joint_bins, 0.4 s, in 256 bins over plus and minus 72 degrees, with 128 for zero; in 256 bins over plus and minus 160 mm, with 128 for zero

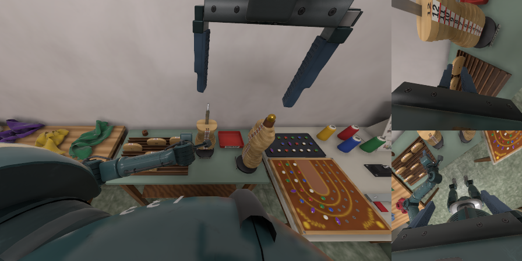R joints 134 13 -85 97 -45 98 -91, 288 15 1340, 0 0 -100, 0 -100 0, 110. L joints 25 35 -58 118 -7 -90 -12, 466 185 940, 71 25 -66, -63 -21 -75, 22. Torso joints 503. Base. Head 18 46. Camera 105 25 1432, 66 22 -72, 32 -95 0

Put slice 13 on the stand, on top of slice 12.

128 128 128 128 128 128 128 255 146 129 148 89 197 130 93 50 128 128 128 128 128 128
